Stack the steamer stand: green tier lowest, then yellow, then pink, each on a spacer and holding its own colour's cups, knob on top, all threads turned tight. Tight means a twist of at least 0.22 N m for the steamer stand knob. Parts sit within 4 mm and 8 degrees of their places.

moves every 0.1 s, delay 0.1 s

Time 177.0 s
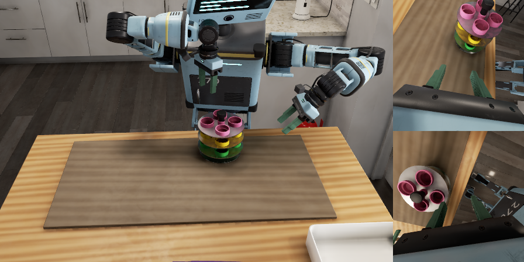C535 R509676572500600500444500583058e433622582 L573695535433574496495500600058e662659593

hold
hold
hold
hold
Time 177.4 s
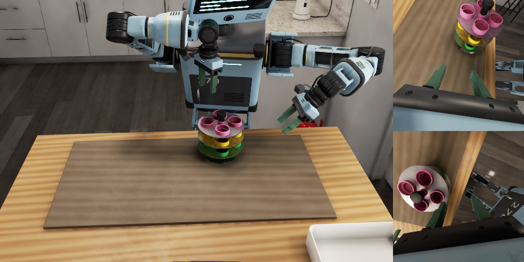C535 R509675572500600500444500583058e433622582 L573695535433574496495500600058e662659593

hold
hold
hold
hold
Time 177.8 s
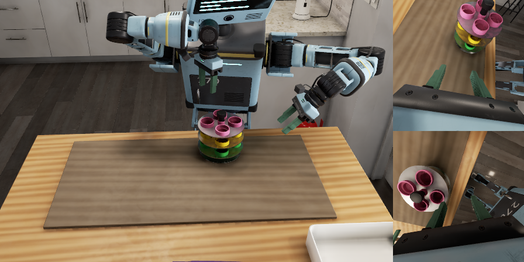C535 R509675572500600500444500583058e433622582 L573695535433574496495500600058e662659593

done
